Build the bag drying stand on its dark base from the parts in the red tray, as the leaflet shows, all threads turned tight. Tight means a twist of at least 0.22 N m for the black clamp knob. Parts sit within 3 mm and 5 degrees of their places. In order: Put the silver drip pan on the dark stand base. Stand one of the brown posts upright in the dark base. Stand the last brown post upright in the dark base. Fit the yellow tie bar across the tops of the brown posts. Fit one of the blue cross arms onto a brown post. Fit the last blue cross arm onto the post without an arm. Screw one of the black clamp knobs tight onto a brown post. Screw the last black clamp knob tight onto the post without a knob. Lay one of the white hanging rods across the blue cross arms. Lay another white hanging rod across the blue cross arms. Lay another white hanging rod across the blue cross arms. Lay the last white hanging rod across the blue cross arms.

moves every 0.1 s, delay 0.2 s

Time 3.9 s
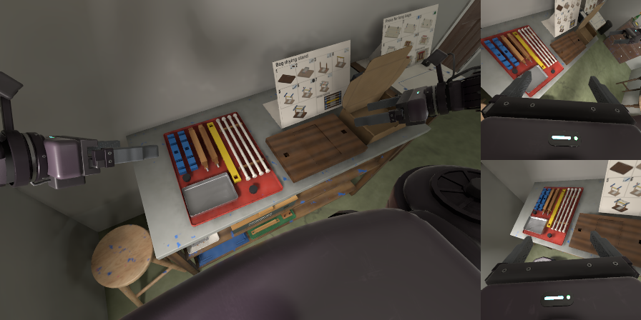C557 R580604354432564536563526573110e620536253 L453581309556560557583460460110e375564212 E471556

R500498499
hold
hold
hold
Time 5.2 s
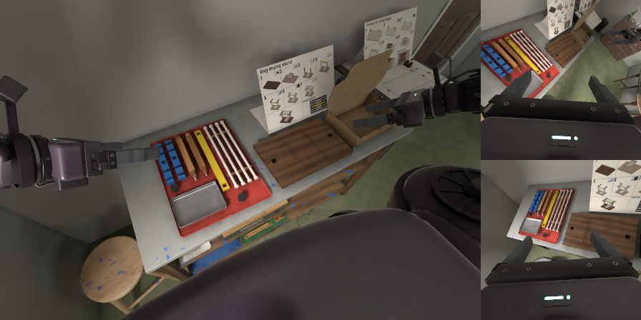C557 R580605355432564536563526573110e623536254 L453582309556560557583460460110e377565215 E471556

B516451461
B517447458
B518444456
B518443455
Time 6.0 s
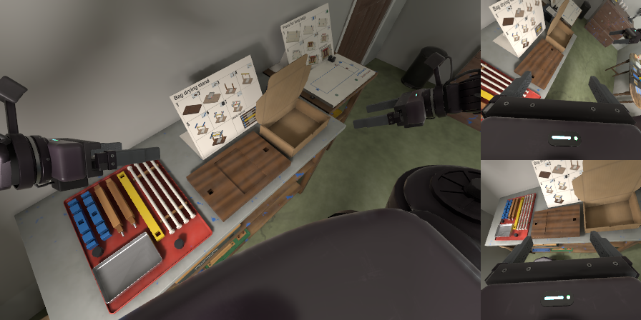C557 R580605354432564536563526573110e623536253 L453582309556560557583460460110e377564216 E471556

B517447458
B516450461
B515454464
B514459468
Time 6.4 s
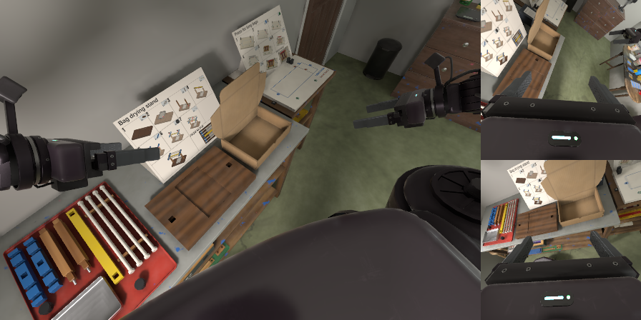C557 R580605354432564536563526573110e622536252 L453582308556560557583460460110e376564214 E471556

B512465472
B510470476
B508476481
B506483487
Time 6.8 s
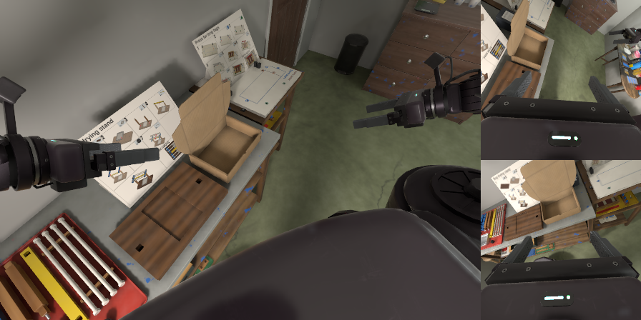C557 R579605354432564536563526573110e620536252 L453582308556560556583460460110e375564212 E471556

B504491493
hold
hold
hold
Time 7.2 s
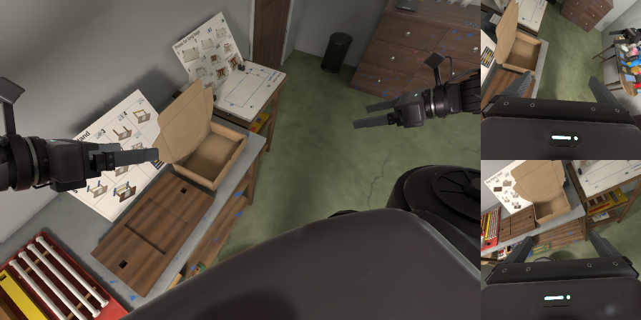C557 R579605354432564536563526573110e618536252 L452582308556560556583460460110e373564209 E471556

hold
hold
hold
hold
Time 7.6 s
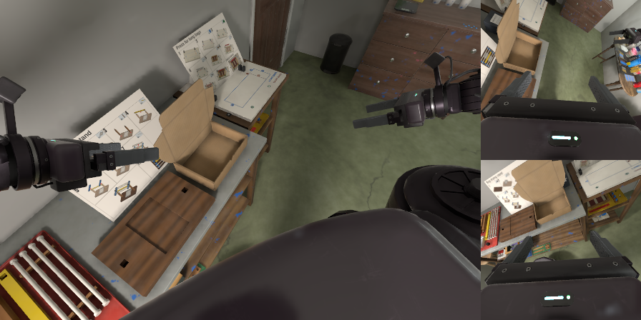C557 R580605354432564536563526573110e620536254 L453582309556560557583460460110e375564212 E471556

hold
hold
hold
E503500
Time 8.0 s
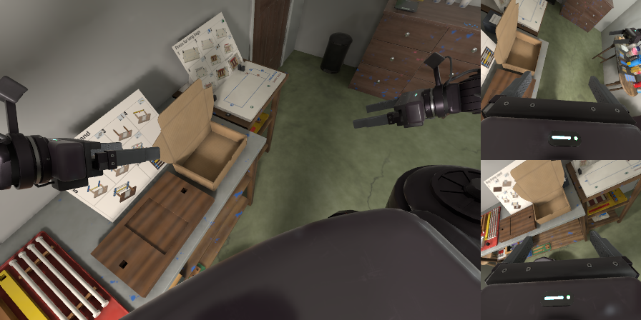C557 R580605354432564536563526573110e620536253 L453582309556560557583460460110e374564211 E471556

E520502
E550505
E584508
E610511
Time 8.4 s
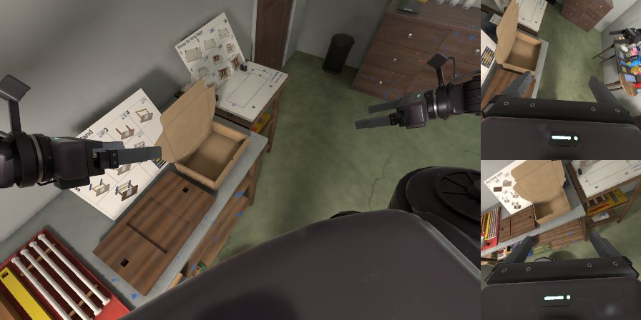C557 R585605351434564539566526570110e621536248 L457582311559560554581460457110e374564217 E473556

E623512
E619511
E598509
E565506
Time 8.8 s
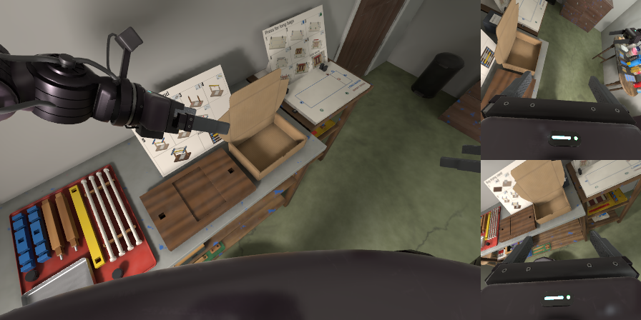C560 R630604299459564565591526533110e615535192 L498581323577560521552460425110e381563277 E500559

hold
hold
hold
hold
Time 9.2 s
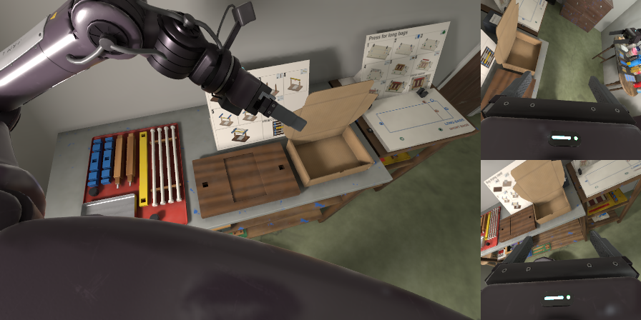C561 R644604261478564574596526506110e599535161 L523580320580560499529460413110e399563309 E517560

hold
hold
L489506499501500500496
L477513499501500501487
L464520499502501502500
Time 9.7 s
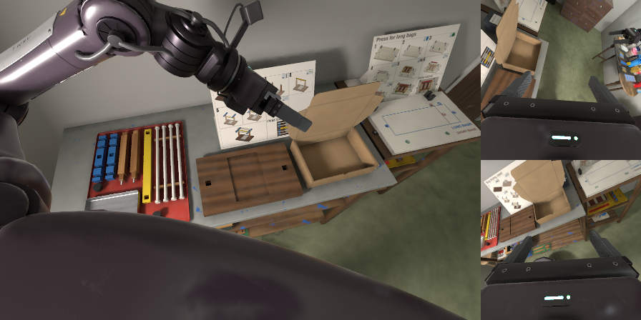C561 R644604259479564574596526505110e598535160 L521582320579561499528461412110e397563308 E517560

L455525499503502502479
L449529500503501503500
L447531500503501503492
L447531499504501503500
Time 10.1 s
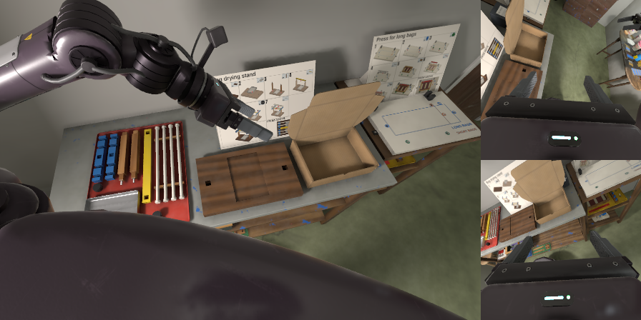C561 R644604259479564574596526505110e599535161 L504592320577563500529465411089e382557290 E517560

L447530500504501503493
L446530500503502503500
L446530500503502503493e498472468
L445530500503501503500e500477473
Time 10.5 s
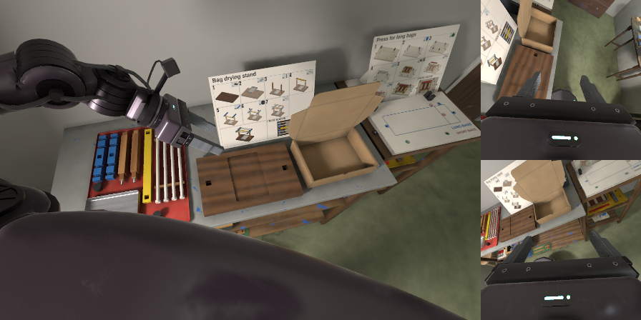C561 R644604260479564574596526505110e599535161 L478608320574567502528472408069e375540269 E517560

L445530499503501503494e502480480
L445531499503502504500e502484488
L446530499504502504493
L447530500504501503500
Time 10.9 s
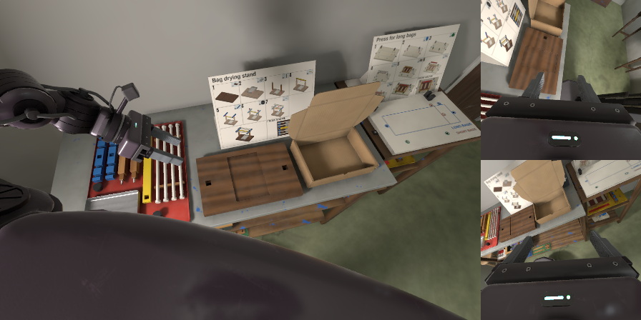C561 R644604260479564574596526505110e599535161 L457620321571570503527477406062e375531259 E517560

L447531500503501503494
L447532500503502504500
L447533500503502504493
L448533500503501504500
